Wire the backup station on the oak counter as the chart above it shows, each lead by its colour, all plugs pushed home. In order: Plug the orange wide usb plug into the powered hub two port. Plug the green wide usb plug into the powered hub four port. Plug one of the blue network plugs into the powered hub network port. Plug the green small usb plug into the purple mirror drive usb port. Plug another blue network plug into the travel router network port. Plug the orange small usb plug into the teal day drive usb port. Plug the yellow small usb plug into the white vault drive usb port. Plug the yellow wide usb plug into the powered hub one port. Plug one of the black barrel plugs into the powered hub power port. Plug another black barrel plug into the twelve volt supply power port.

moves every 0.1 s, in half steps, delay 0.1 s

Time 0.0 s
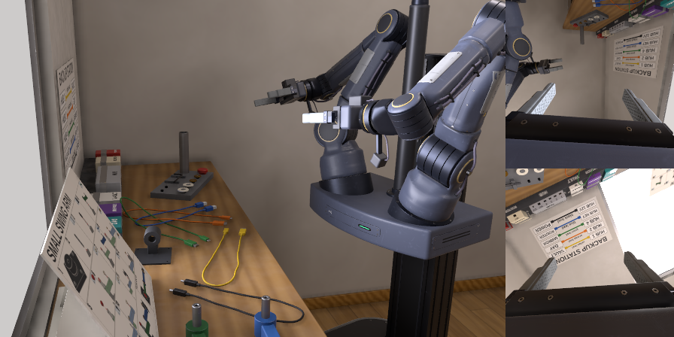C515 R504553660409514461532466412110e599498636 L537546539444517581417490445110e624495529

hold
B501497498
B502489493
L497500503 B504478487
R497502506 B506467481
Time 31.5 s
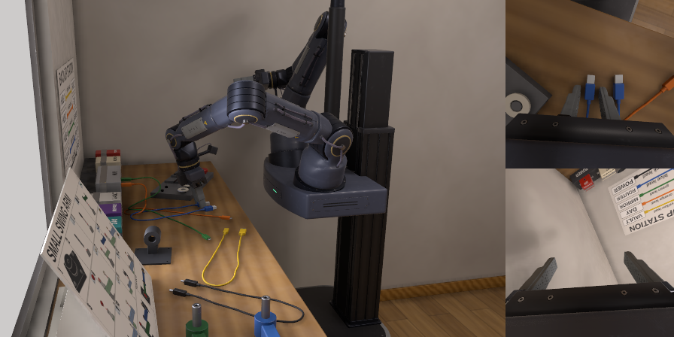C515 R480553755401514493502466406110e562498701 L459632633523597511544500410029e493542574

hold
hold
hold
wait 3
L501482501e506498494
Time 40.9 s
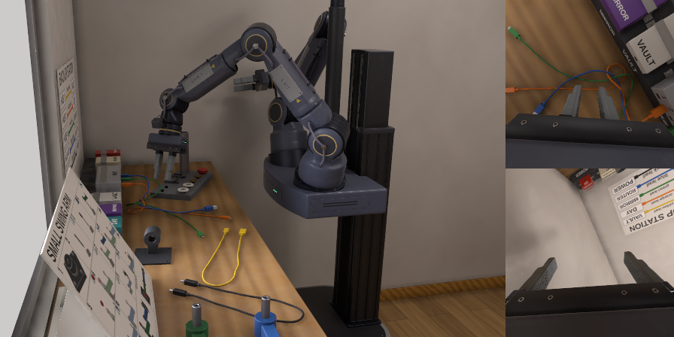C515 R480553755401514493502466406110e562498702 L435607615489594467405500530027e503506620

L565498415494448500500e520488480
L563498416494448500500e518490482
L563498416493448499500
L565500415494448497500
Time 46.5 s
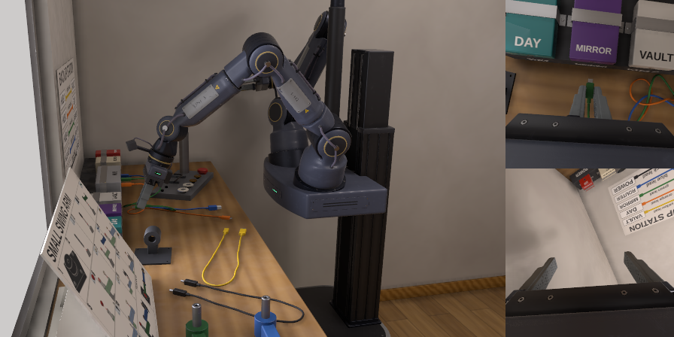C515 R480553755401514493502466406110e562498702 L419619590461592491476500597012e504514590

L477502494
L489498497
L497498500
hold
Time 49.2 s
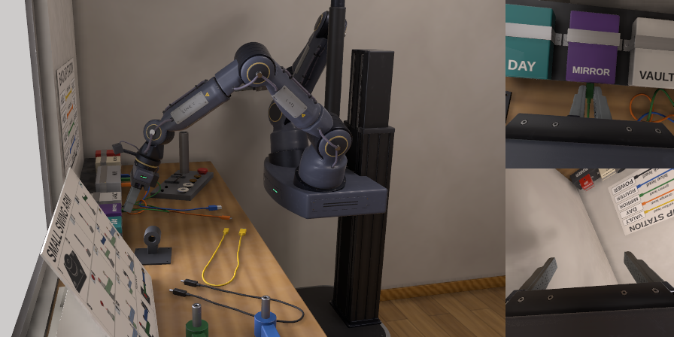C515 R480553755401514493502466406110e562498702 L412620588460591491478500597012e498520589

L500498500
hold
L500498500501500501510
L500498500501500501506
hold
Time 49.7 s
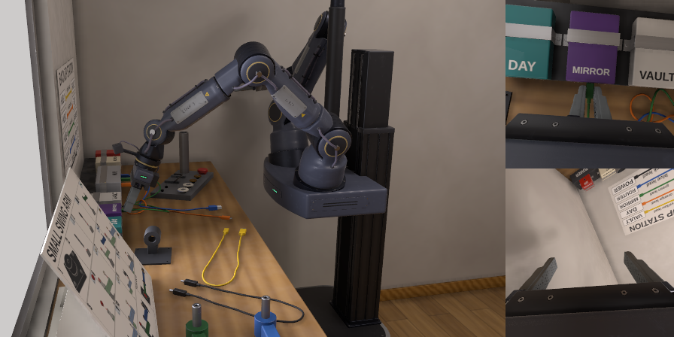C515 R480553755401514493502466406110e562498702 L412620588460591491477500597013e498520589

hold
hold
hold
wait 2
L508484503
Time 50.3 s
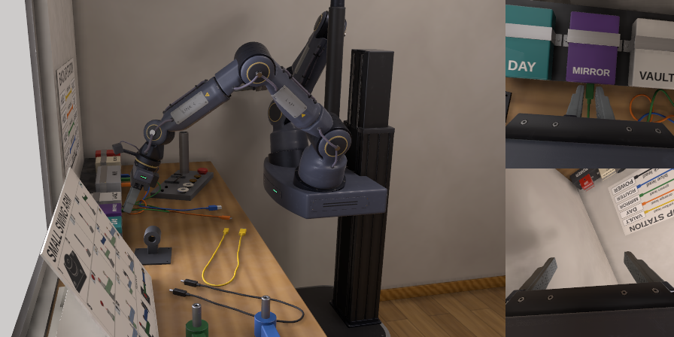C515 R480553755401514493502466406110e562498702 L412620588460591491478500597018e498520589

L516468501500500500522
L527452493
L541446481
L564454464499498501500
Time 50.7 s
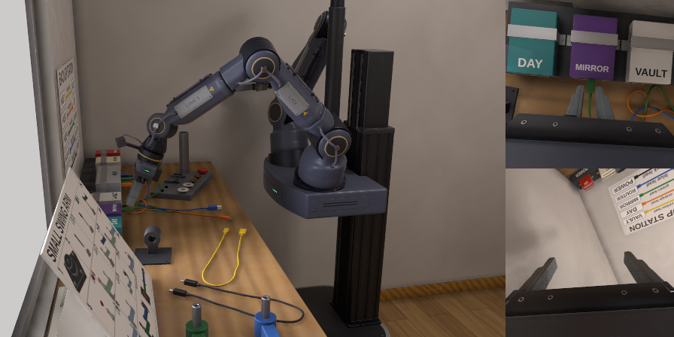C515 R480553755401514493502466406110e562498702 L416612587460591491477500597028e506514588

L582466452
L596474452
L602478460501500501500
L606480467500498503500
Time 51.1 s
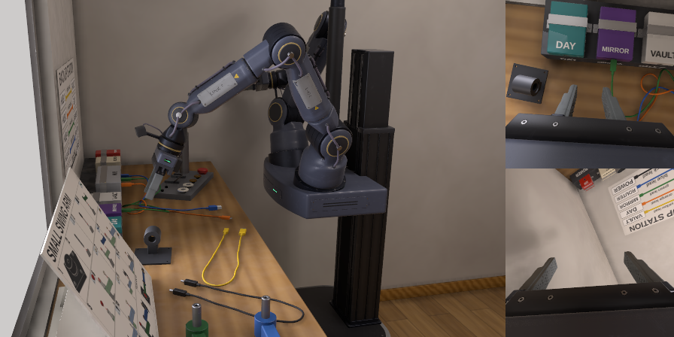C515 R480553755401514493502466406110e562498702 L431606579459591490477500597040e519507585

L605482474
L606484478
L606484481500498500500
L592488487
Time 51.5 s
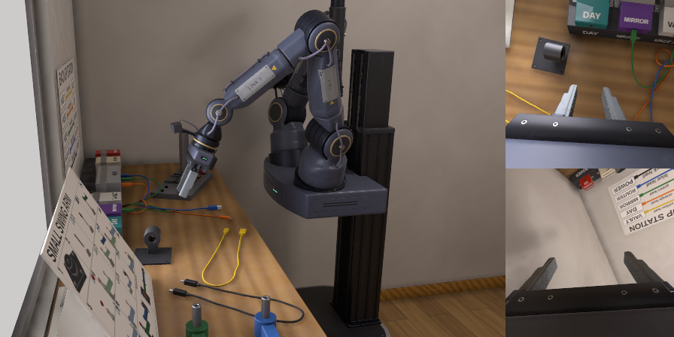C515 R480553755401514493502466406110e562498702 L454602572458590489476500597040e539500586

L575490493
L557494494500500500500
L535496496
L517498497
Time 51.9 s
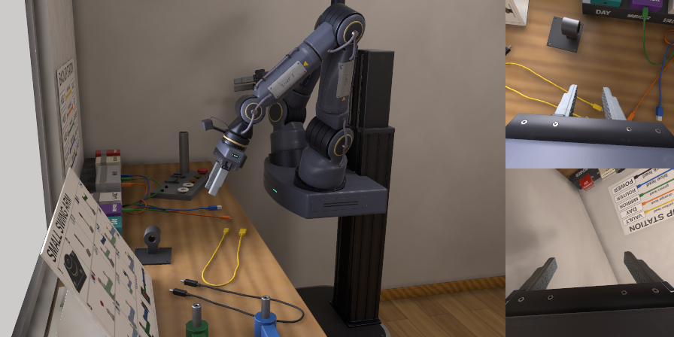C515 R480553755401514493502466406110e562498702 L472600570457590489475500597040e554496591

L506498500
hold
hold
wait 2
R499502499501498499500
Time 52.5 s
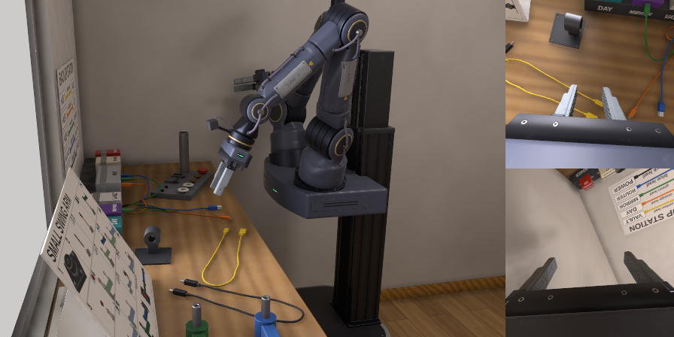C515 R480553755401514493502466406110e562498702 L474600570457590489475500597040e555495592

R493510490507492496500
R489520477516482490500
R484530465524472487500e492490525
R481538453532460484500e485486535
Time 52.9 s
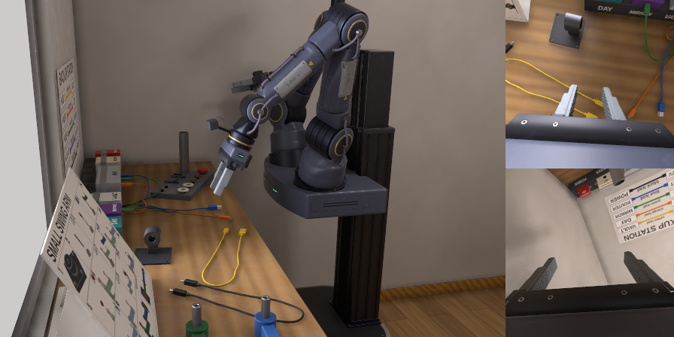C515 R478557750404522483512477404110e562497705 L474600570457590489475500597040e555495592

R481546442538450484500e485486544
R487554431544438484500e482486552
R498560422549426487500e476486558
R508564415555412493500e469486562
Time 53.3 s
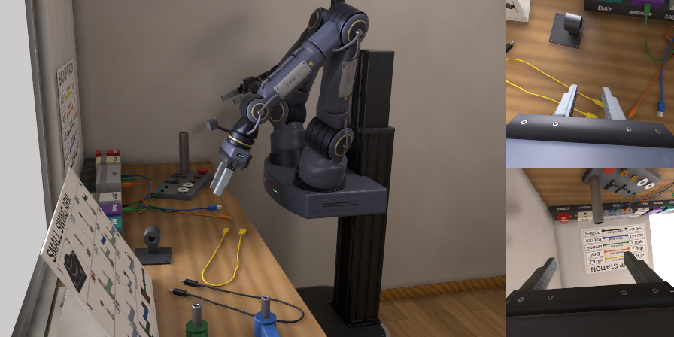C515 R475569735423543453554504416110e558494716 L474600570457590489475500597040e555495592

R519564415555400501500e462488567
R532562419551388511500e455490571
R544560425548376520500e448492572
R552554436540368528500e442496570
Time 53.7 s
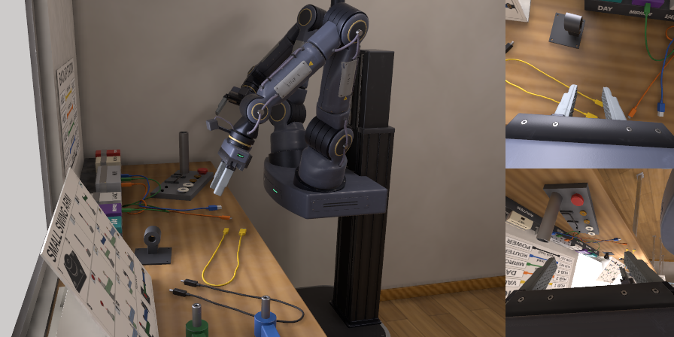C515 R480581719465562430593529478110e551492727 L474600570457590489475500597040e555495592

R555548447533360535500e435500568
R552542459521354541500e430504563
R544536467509350545500e424508557
R534530474499348547500e421514551
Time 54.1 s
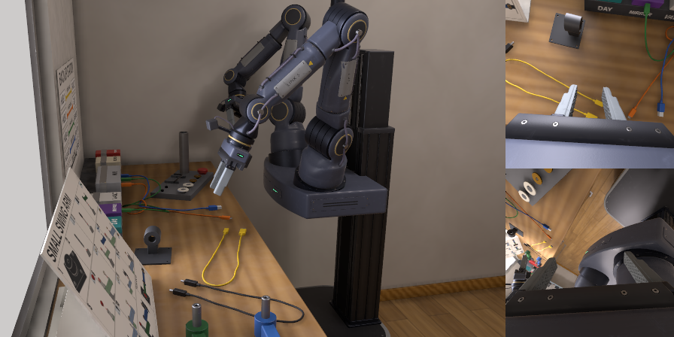C515 R491591708521576438549547574110e537492742 L474600570457590489475500597040e555495592

R523526477490348547500
R510522476480350545500
R500516472475356543500e418522526
R491510463472364540500e422524522
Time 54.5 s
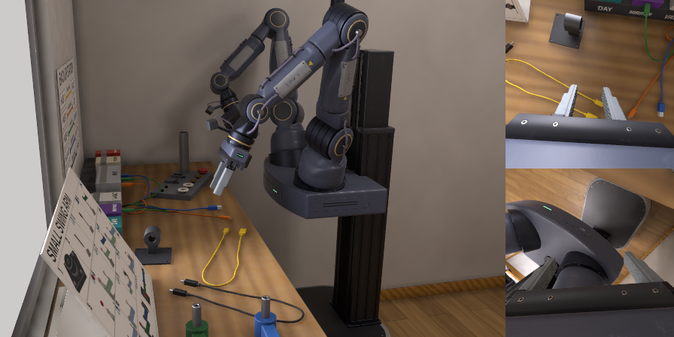C515 R495597703546585473439552560110e519495751 L474600570458590489475500597040e555495592

R487506456469372537500e424526514
R486500446468378533500e429526506
R487496442468388530500e436526499
R490492442470402527500e443524497
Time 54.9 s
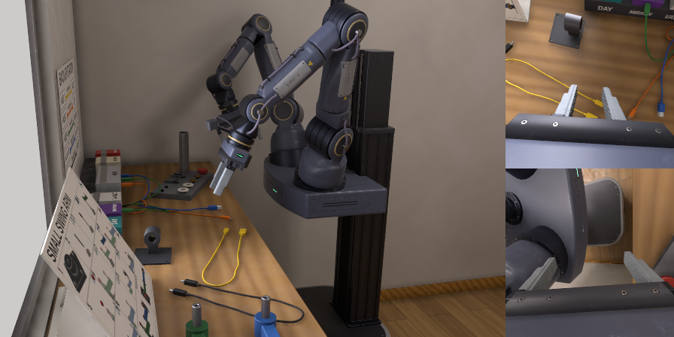C515 R491598690535593495414530459110e498502754 L474600570458590489475500597040e555495592

R494490443473416524500e450522496
R497488446476428521500e459520493
R500486455480442517500e467516493
R501488465484456513500e473512496
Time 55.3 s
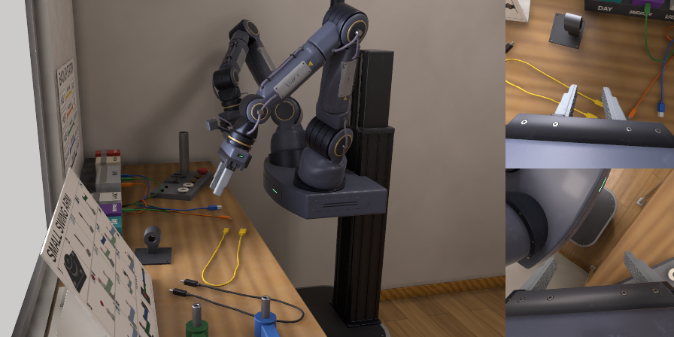C515 R490595679523597494447507415110e489507753 L474600570458590489475500597040e555495592

R501492476489470509500
R501496487493484504500
hold
R501498501499500501500
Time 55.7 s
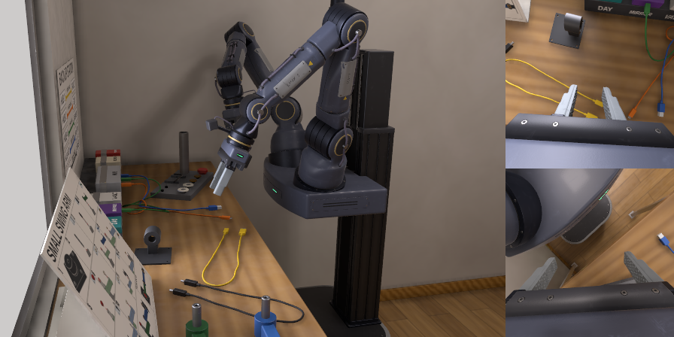C515 R490594675520598492460500408110e486508752 L474600570458590489475500597040e555495592

hold
hold
hold
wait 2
R503498503
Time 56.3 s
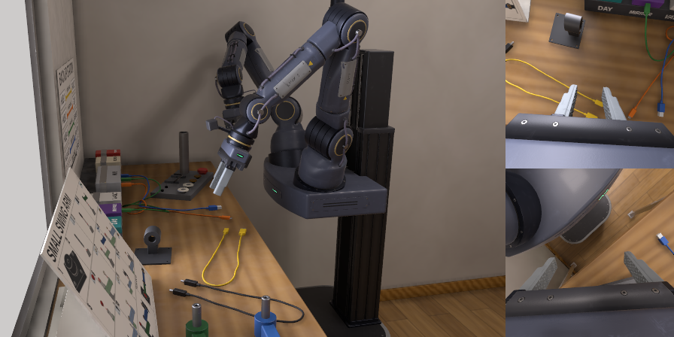C515 R490594675519598491460500408110e487508753 L474600570458590489475500597040e555495592

hold
hold
R500500497500500500460
R493504484500498500460
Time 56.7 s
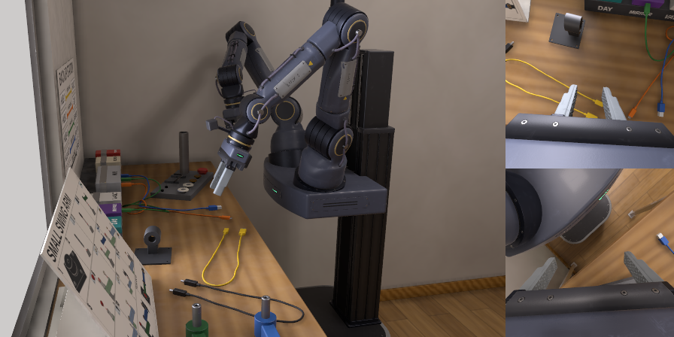C515 R490594675519598491460500408110e487508752 L474600570458590489475500597040e555495592

R486506469500496500460
R476510445500488500460
R464514425499480499460
R457520410500470497460
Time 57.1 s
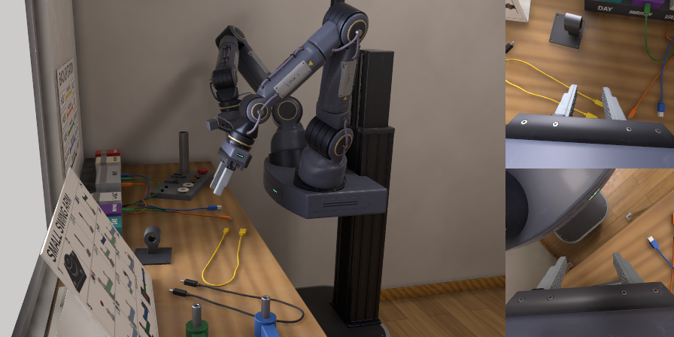C515 R486596666520598493466500406070e478511746 L474600570458590489475500597040e555495592

R453526403499464499460
R454534401499460499467
R454540404499460499500
R456546408499460499500
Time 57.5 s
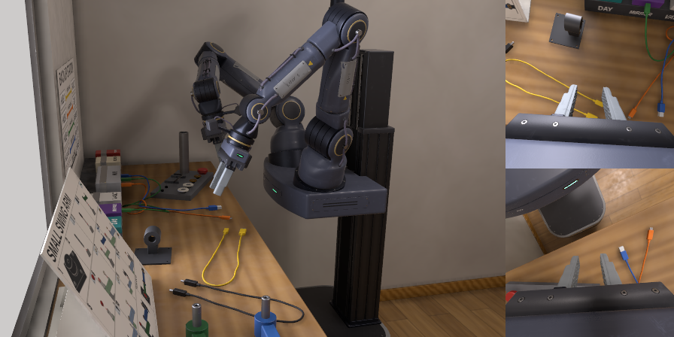C515 R474604642525597500497501400029e458529718 L474600569458590489475500597040e555495592

R459552411499462499500
R467558425499468499500
R477562446499476499500
R487552470497486500500e491548463
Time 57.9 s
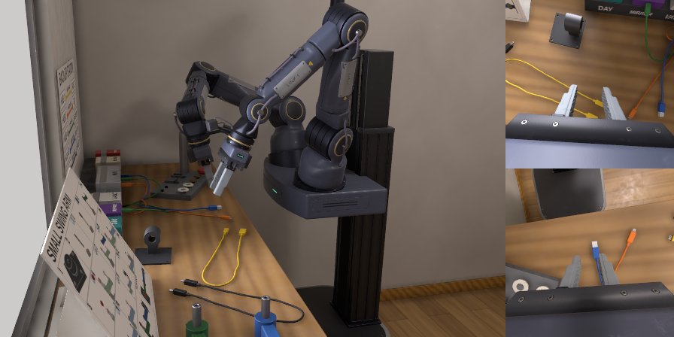C515 R467615627526596506520501402029e455540702 L474600569458590489475500597040e555495592

R497536492
R501520501
R501506501
hold
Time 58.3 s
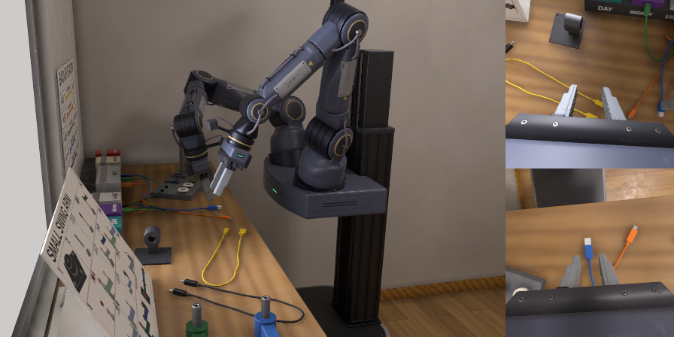C515 R466623624526596506524500403029e454547696 L474600569458590489475500597040e555495592

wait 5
R503496503
hold
R500498503
hold
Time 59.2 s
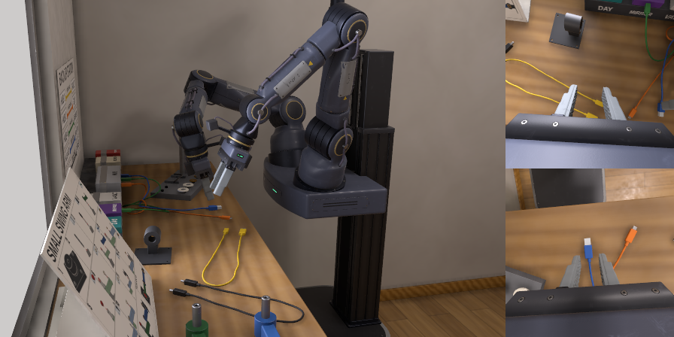C515 R466622624525597506523500403029e454547697 L474600569458590489475500597040e555495592

R503506503
R507518504
R509526506
R507528507
